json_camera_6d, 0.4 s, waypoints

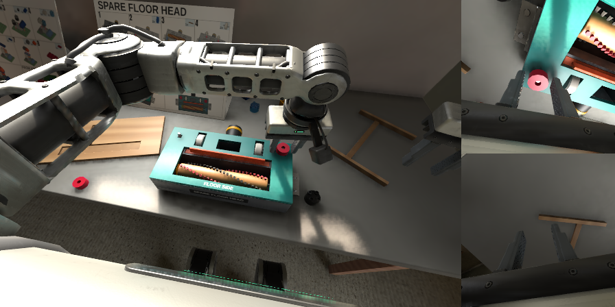R 385 21 368, 0 58 81, -89 -36 26, 40. L 126 -15 438, 1 44 90, -100 -5 3, 40. Base. Head 9 55. Camera 428, 0 -58 -81
{"right": {"position": [0.385, 0.021, 0.368], "rotation": [-0.448, 0.729, -0.517, -0.894, -0.363, 0.262], "gripper": 0.040}, "left": {"position": [0.126, -0.015, 0.438], "rotation": [-0.056, 0.898, -0.437, -0.998, -0.047, 0.032], "gripper": 0.040}, "base": [0.000, 0.000, 0.000], "head": [0.157, 0.952]}

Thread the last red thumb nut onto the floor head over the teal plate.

{"right": {"position": [0.385, 0.021, 0.368], "rotation": [-0.448, 0.729, -0.517, -0.894, -0.363, 0.262], "gripper": 0.040}, "left": {"position": [0.113, -0.029, 0.414], "rotation": [-0.045, 0.897, -0.440, -0.999, -0.035, 0.030], "gripper": 0.040}, "base": [0.000, 0.000, 0.000], "head": [0.160, 0.951]}
